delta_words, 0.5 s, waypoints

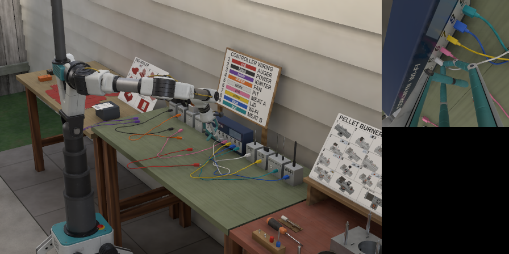R 133 1283 2800, 33 92 22, -76 40 -51, 32, tips 0 53 154, 5 -3 197, -7 -3 198. Base. Camera 1330, 0 40 92, 100 0 0

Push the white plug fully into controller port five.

R right 1 away 2 tipaway 1 tipright 1 open 14i502493496m500493496 B500500500
